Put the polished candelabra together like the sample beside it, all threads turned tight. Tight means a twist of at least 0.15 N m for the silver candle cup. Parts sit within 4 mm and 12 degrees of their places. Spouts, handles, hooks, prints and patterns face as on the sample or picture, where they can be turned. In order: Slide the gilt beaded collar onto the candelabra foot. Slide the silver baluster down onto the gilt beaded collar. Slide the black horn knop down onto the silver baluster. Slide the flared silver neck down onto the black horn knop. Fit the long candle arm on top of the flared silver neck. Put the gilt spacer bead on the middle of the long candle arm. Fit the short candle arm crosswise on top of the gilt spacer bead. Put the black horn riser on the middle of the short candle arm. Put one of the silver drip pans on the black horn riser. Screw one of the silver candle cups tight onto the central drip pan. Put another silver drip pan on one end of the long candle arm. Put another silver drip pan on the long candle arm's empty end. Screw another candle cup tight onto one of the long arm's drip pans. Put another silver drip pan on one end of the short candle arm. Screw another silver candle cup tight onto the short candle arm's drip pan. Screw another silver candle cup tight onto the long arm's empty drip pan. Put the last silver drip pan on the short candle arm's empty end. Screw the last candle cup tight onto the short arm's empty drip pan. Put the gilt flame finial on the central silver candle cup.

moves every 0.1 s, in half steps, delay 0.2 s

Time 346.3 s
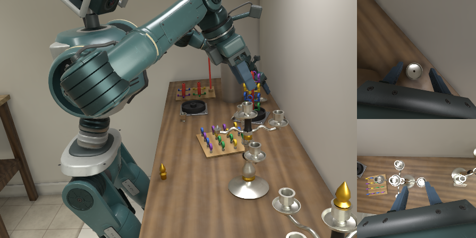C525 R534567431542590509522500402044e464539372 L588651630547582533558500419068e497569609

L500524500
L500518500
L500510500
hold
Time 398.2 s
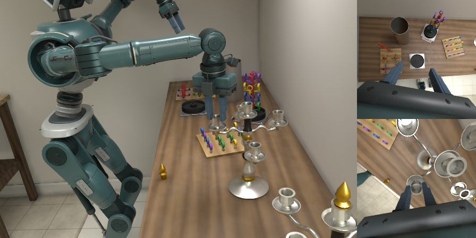C525 R517601461500600500572500431029e442548454 L496567631540591488471500404068e424530693

R498500500502602502500
R498498500502602502500
R498498500504604500500
R498498500504604500500e498492500
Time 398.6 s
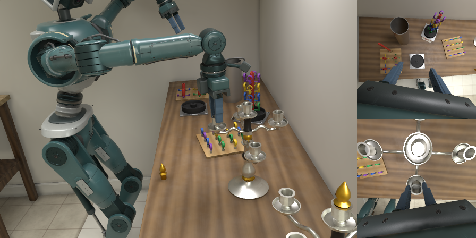C525 R517601461500600499503499400029e442547454 L496567631540591488471500404068e424530693

R498498500504604500500
R498500502504602500500
R498500502504602500500
R498498502502604500500
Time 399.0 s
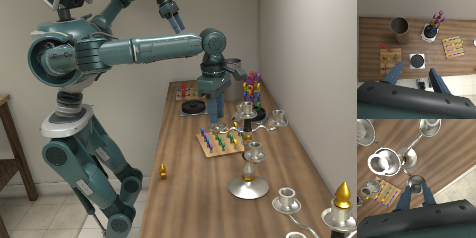C525 R517601461500600499431499428029e442546454 L496567631540591488471500404068e424529693

R498498502502580500500
R498498502502538498500
hold
hold
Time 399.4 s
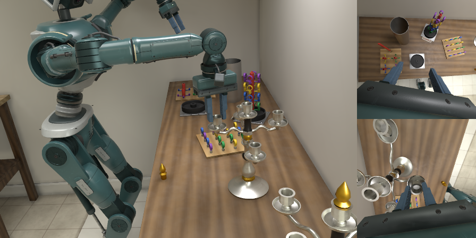C525 R517601461499600500403499476029e442546454 L496567631540591488471500404068e424529693

R498498502502528498500
R498498502502556498500
R498498502502566500500e498490502
R498498502502564500500
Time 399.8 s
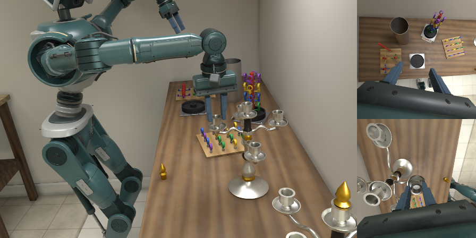C525 R517601461499600500400499498029e442546454 L496567631540591488471500404068e424529693

R498498502500540498500
hold
hold
R500498500500502500515
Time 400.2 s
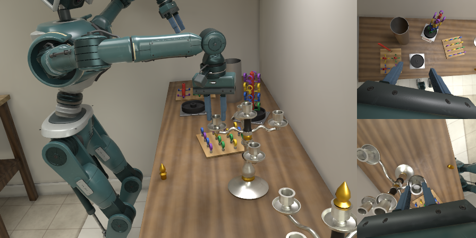C525 R517601461500600500404500527029e442545454 L496567631540591488471500404068e424530693

hold
hold
hold
hold
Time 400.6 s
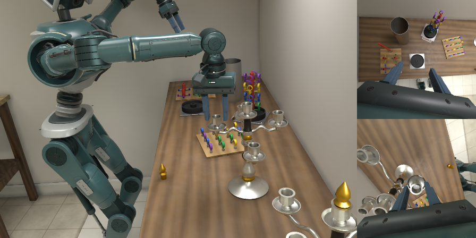C525 R517601461500600500404500528044e442545455 L495567631540591488471500404068e424530693

hold
R500472500500500500503
R498446500500498500500
R492434502496492500500
R480436507490484503500
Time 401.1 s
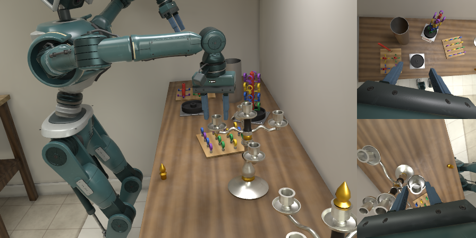C525 R517597461500600500404500528047e442543455 L496567631540591488471500404068e424530693

R451454521488478503500
R422480535488476503500
R408502539486476501500
R410520539486476501500
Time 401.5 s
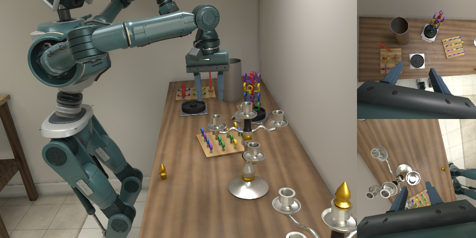C525 R509585464499600493401500515047e434538451 L496567631540591488471500404068e424530693

R420544537486474503500
R432564532488474503500e465518478
R443580525488476501500
R455586519488476499500
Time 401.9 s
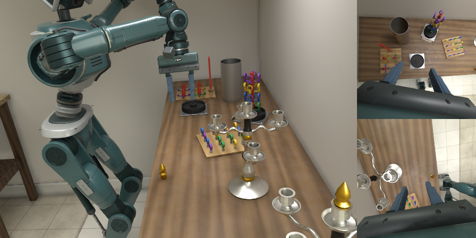C525 R490591472501598481400500495047e424542444 L495567631540591488471500404068e424530693

R463592516488476499500
R469594514488476499500
R469594514488474497500
R471592514488474495500
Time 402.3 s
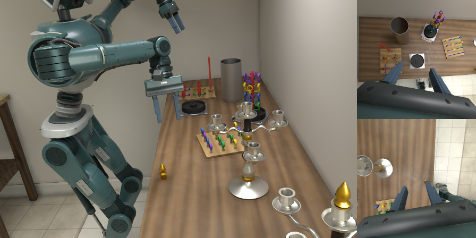C525 R481611476507596472403500477047e422548442 L495567631540591488471500404068e424530693

R473590514490476495500
R475580513490480495500e514536503
R481562511492484496500e510540501
R488540507496488498500e506524502
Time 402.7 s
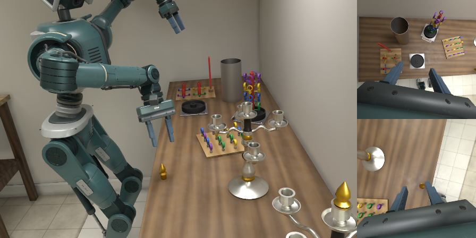C525 R475631479516592465409500459047e424556442 L495567631540591488471500404068e424530693

R494520502e500510498
R498506502e500502500
hold
hold
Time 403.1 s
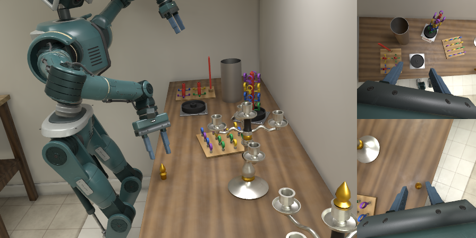C525 R472639480520591463412500453047e425559442 L496567631540591488471500404068e424529694

hold
hold
hold
R500526496
R500552494498500498500
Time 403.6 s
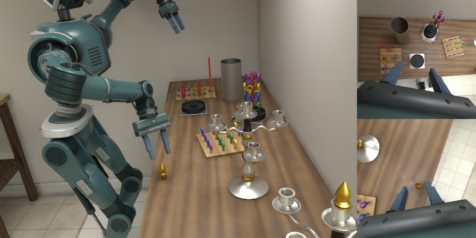C525 R473639480520591463412500453047e425559442 L496567631540591488471500404068e424530693

R502552496
R502542498500500500500e506526504
R500530500
R498522500
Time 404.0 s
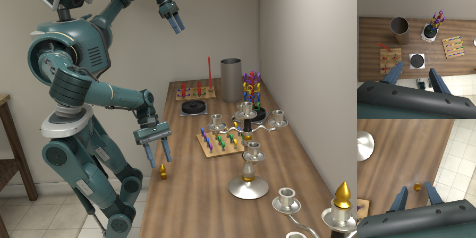C525 R473649479520590462412500453047e428564443 L496567631540591488471500404068e424530693

R500512500
R500504500
hold
hold
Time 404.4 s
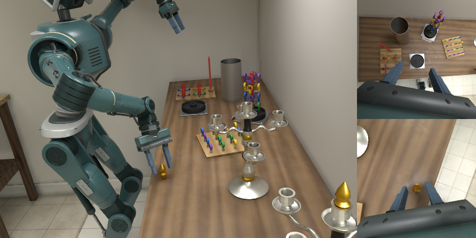C525 R473653479520590463412500453047e428565444 L496567631540591488471500404068e424530693

R500500500500500500460
R500500500500500500460
R500500500500500500460
R500500500500500500466
hold
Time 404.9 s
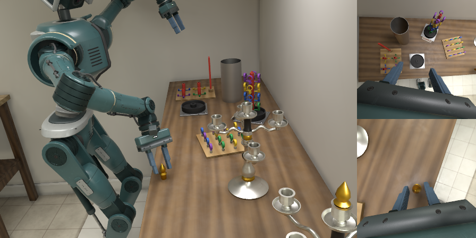C525 R473653479520591463412500453030e428565444 L496567631540591488471500404068e424530693

hold
hold
hold
R506472502
R514444503
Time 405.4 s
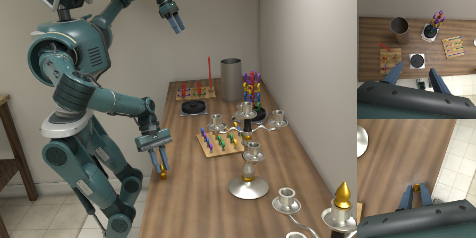C525 R473653479520590463412500453020e428565444 L496567631540591488471500404068e424530693

R526436506
R541438510
R559434513
R571430516e537468520
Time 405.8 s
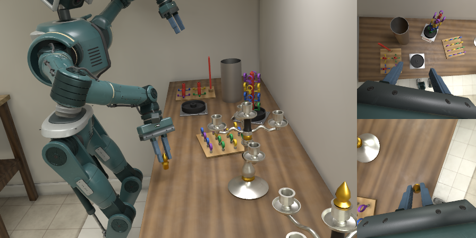C525 R478640481520591463412500453020e428561444 L495567631540591488471500404068e424530693

R575428516e542464526
R575426516498500498500
R575426510
R576424502
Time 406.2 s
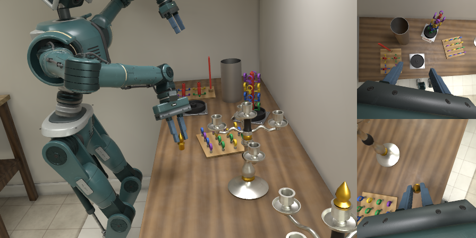C525 R494624484520591463412500453020e437554449 L496567631540591488471500404068e424529694

R574422492
R571422482
R571424474
R568424466498500498500e517466525
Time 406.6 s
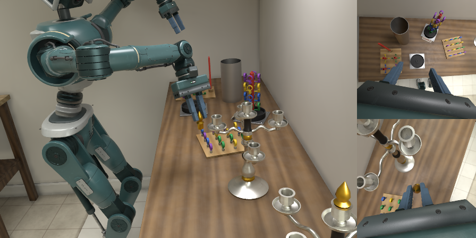C525 R510607483520591463412500453020e443548455 L496567631540591488471500404068e424529694

R566424460e517472525
R564424456e520476527
R561430454
R556434459498500498500
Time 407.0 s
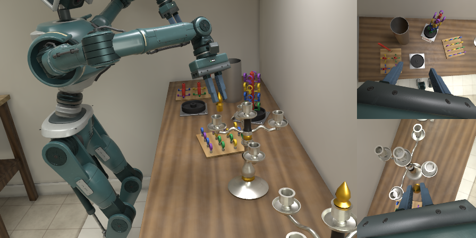C525 R525590475520591463412500453020e447542461 L495567631540591488471500404068e424529693

R542448467
R529466478
R515482489
R506494496
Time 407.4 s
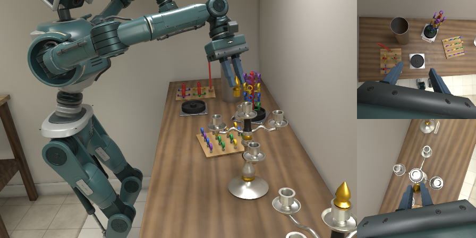C525 R534579468520591463412500453020e452539467 L496567631540591488471500404068e424529693

hold
hold
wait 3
R505506482
R512512463
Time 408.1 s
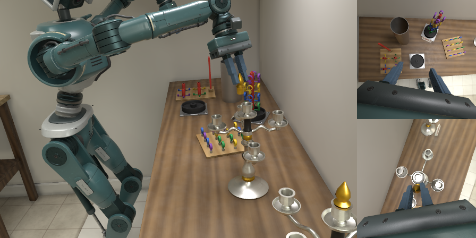C525 R535578467520591463412500453020e452539468 L496567631540591488471500404068e424530693

R512514461
R510514471
R505514484
R502516494
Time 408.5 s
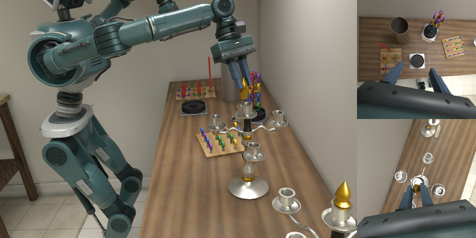C525 R537580460520591463412500453020e453541468 L496567631540591488471500404068e424530693

R500516500
R500512500
R500508500
hold
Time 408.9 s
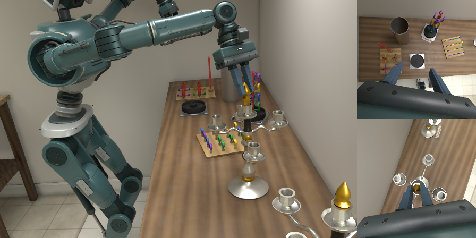C525 R538584459520590463412500453020e453542467 L496567631540591488471500404068e424530693

hold
hold
R498506500
R498514500
R498518500
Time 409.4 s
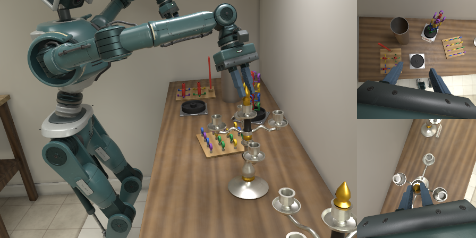C525 R538585459520591463412500453020e453543467 L496567631540591488471500404068e424530693

R498514500
hold
hold
R498506500500500502519
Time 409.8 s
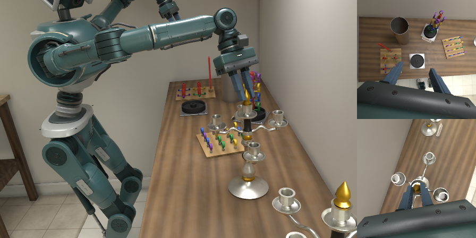C525 R538587459521590462412501453020e453544466 L496567631540591488471500404068e424529693

hold
hold
hold
hold
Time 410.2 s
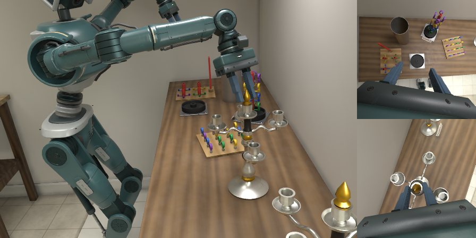C525 R538588459520590462412500453039e453544466 L496567631540591488471500404068e424530693

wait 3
R489474515
R476452529500498500500
R466454536500488500500
R464468536500476500500
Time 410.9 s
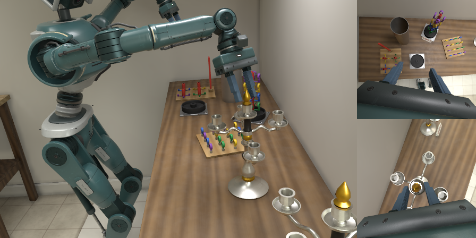C525 R536584461520590462412500453039e451541465 L496567631540591488471500404068e424529693

R462480536500468500500
R458486537500464502500
R458488538502464502500
R458488538502464500500
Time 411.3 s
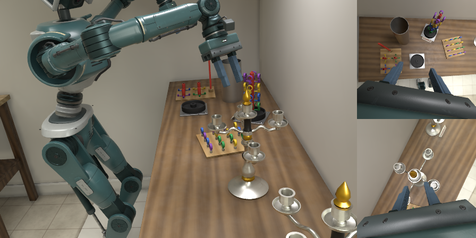C525 R528578469527590467423500436039e443539458 L496567631540591488471500404068e424530693

R458490538500464500500e464496474
R458490538500464502500
R456488539500462502500
R458488538500462500500
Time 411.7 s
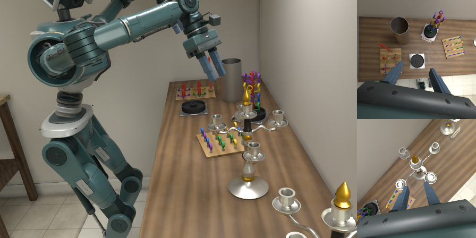C525 R519575478535590476444500417039e436539451 L496567631540591488471500404068e424530693

R458490538500464500500
R456490539500464502500
R456488539500464502500
R456488539500464500500
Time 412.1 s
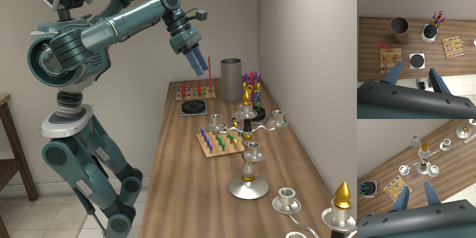C525 R509572486541590487470500405039e429540447 L495567631540591488471500404068e424530693

R456488539502462500500
R456488539500462502500
R458488537500466502500
R460490534500468500500
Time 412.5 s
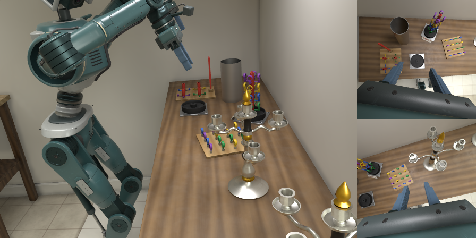C525 R499569495543590499498500400039e425542444 L495567631540591488471500404068e424530693

R469492526500474500500
R479496517500482500500
R490498509
hold
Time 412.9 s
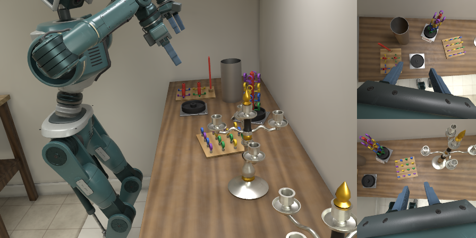C525 R492567502542591508520499402039e422542443 L495567631540591488471500404068e424530693

R500500500
hold
hold
hold
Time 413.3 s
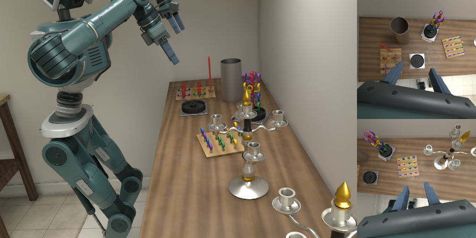C525 R491567502542590509522500403039e422542443 L496567631540591488471500404068e424530693

hold
hold
hold
hold
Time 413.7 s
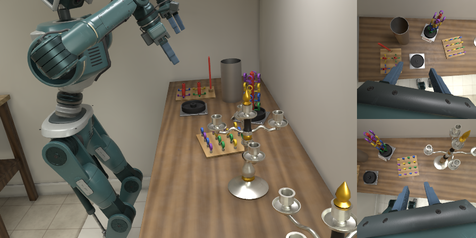C525 R491567502542590509522500402039e422542443 L496567631540591488471500404068e424530693

hold
hold
hold
hold
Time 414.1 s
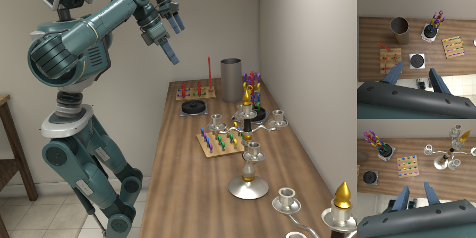C525 R491567502542590509522500402039e422542443 L496567631540591488471500404068e424530693

done
